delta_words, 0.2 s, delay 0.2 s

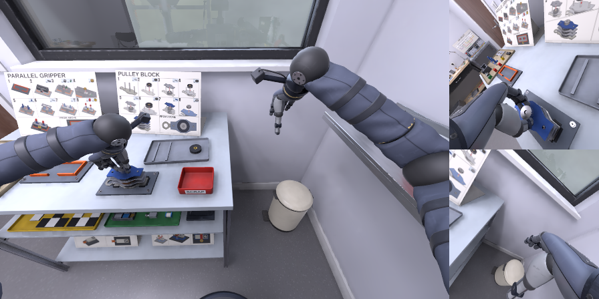R 172 287 470, 0 100 0, 11 0 99, 96, tips 15 -12 123, 21 106 124, 4 106 125, -13 107 122, -28 104 102. L -343 403 361, 0 100 0, 91 0 -42, 23, tips 15 -27 124, 24 -64 126, 6 -65 125, -10 -42 56, -22 -42 51. Base. Camera 490, 0 66 75, 100 0 0

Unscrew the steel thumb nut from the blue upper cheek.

R right 0 L right 0 cw 11 open 8t500505500i500495500m500495500r500500500l500500500 B500500500
